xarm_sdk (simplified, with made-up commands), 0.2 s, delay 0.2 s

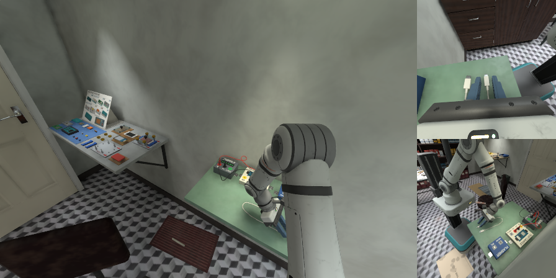R 443 -19 29, -25 -66 -71, -94 35 1, 24. Base. Camera 8 191 696, 82 23 -53, 28 -96 1
arm.set_servo_cartesian([443.4, -19.2, 29.5, 179.4, -45.1, -109.8])
arm.set_gripper_position(189)
base.move(0.0, 0.0, 0.0)

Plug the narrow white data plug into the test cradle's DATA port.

arm.set_servo_cartesian([444.3, -20.8, 14.5, 179.5, -45.1, -107.4])
base.move(-0.2, 0.0, 0.0)
